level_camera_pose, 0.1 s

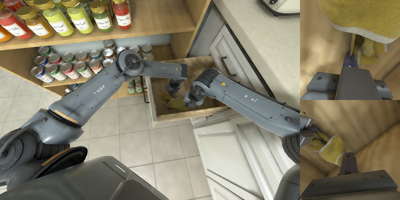R 245 610 205, 8 100 -2, 94 -8 -33, 2. L 168 718 342, 3 100 -2, -95 2 -32, 3. Base. Head 31 69. Camera 1184, 0 93 36, 100 0 0
R561653301508600498594492467002 L542680335503600498405502468003 B500500500 E500500

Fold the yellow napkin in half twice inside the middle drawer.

R561653301508600497594492467000 L541680335501600498405500468001
